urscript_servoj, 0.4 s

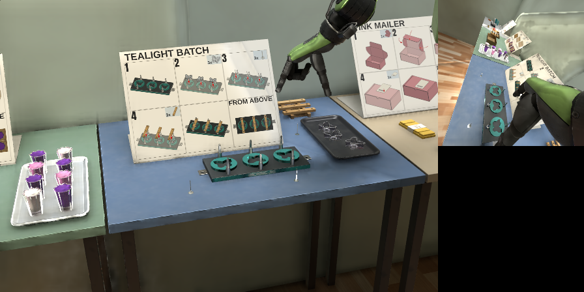R joints -53 102 128 -38 102, 368 -338 218, 0 0 -100, 100 0 0, 72, tips 15 -12 123, 15 106 124, 6 43 74, -10 40 66. Torso joints 863. Base. Camera 204 845 648, 27 -86 -44, -96 -29 -3
servoj([-0.9261, 1.7811, 2.2388, -0.6669, 1.7816])
rq_move(64)
set_thumb([0.015, -0.012, 0.123])
set_index([0.015, 0.106, 0.124])
set_middle([0.006, 0.043, 0.074])
set_ring([-0.010, 0.040, 0.066])
set_torso([0.863])
set_base([0.000, 0.000, 0.0000])

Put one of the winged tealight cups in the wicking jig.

servoj([-0.9230, 1.7823, 2.2486, -0.6781, 1.7822])
rq_move(65)
set_middle([0.006, 0.043, 0.075])
set_torso([0.831])
set_base([0.000, 0.000, -0.0001])
